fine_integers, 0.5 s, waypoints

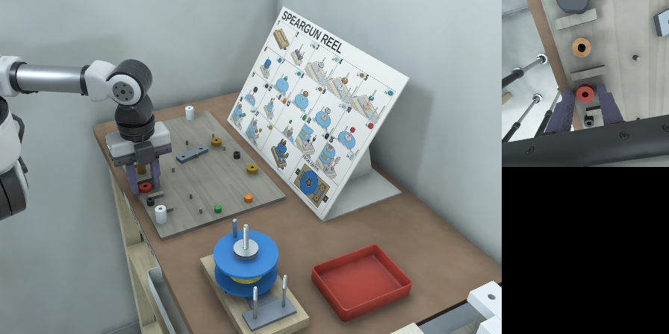R 531 125 883, 0 0 -100, 98 -20 0, 33. Base. Camera 191 -638 1503, 51 64 -58, 78 -62 0
53059,12472,88347,-24314,-19864,-33,3273,0,0,0

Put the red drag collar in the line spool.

53094,12179,90625,-24388,-19878,2,0,2,33,-1
